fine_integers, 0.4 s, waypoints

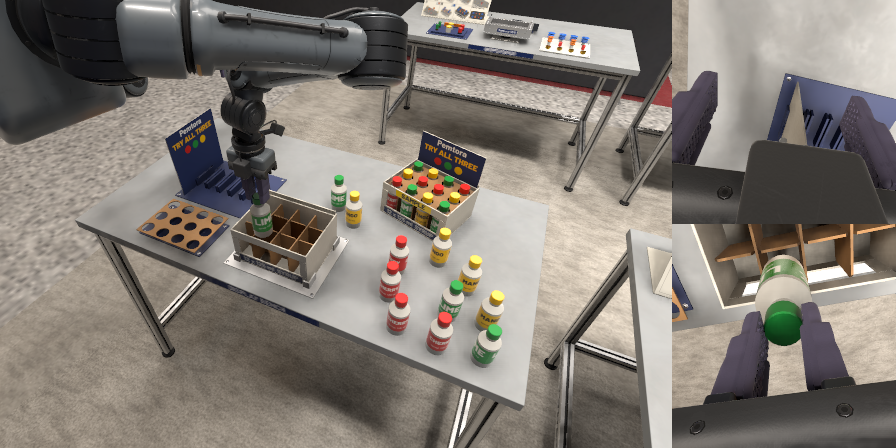R 278 -162 234, 0 -1 -100, 26 -97 1, 27. L 576 392 285, 7 0 -100, 32 -95 2, 94. Base. Camera -164 -766 826, 56 46 -68, 64 -77 1
27797,-16200,23437,31090,4065,23,2701,57611,39197,28452,30904,5132,1026,9400,0,0,0

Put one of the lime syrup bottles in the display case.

27810,-16178,18738,31065,4065,54,49,57619,39210,28466,30905,5133,1027,9400,8,28,0
